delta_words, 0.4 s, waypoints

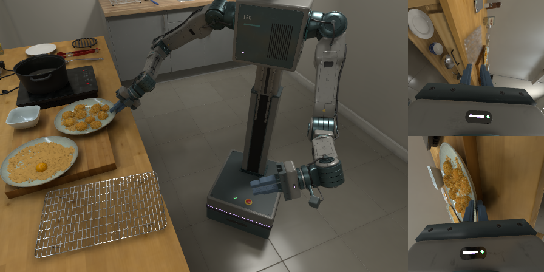R -422 765 1088, -77 59 -24, 57 81 17, 8. L 153 652 538, -95 32 0, -31 -94 10, 20. Camera 829, 0 64 76, 100 0 0

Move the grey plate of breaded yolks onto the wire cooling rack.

R right 84 up 3 near 49 ccw 4 close 8 L left 101 up 7 away 60 tipaway 2 cw 7 tipleft 1
